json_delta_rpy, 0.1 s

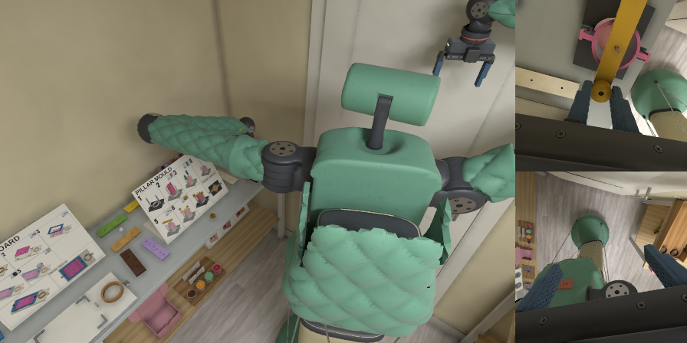R 347 -235 782, 0 0 -100, 0 -100 0, 110. L 617 505 139, 0 0 -100, -35 -94 0, 25. Base. Camera -651 135 1289, 70 18 -69, 21 -98 -4

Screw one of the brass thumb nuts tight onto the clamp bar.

{"left": {"rotation": {"roll": 0.0, "pitch": 0.0, "yaw": -0.3}, "grip": 0.00}}
